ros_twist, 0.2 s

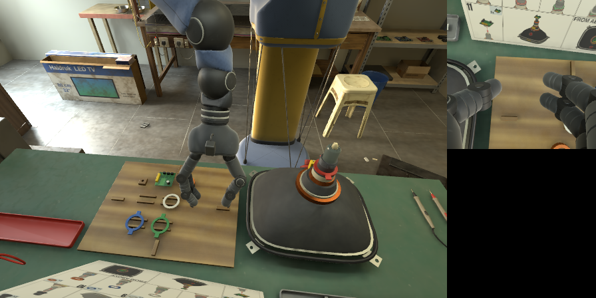R 906 -285 165, 47 -2 -88, -2 -100 2, 52, tips 0 -38 176, 15 37 178, -15 36 178. Base. Camera 1207 -216 625, -71 -9 -70, -11 99 -1

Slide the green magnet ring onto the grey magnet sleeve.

twist: {linear: {x: 0.016, y: -0.173, z: -0.113}, angular: {x: -0.03, y: 0.71, z: 0.02}}
gripper: {position: 0.052}
thumb: {thumb_x: 0.000, thumb_y: 0.000, thumb_z: 0.000}
index: {index_x: 0.000, index_y: 0.000, index_z: 0.000}
middle: {middle_x: 0.000, middle_y: 0.000, middle_z: 0.000}
cmd_vel: {linear: {x: 0.000, y: 0.000}, angular: {z: 0.00}}
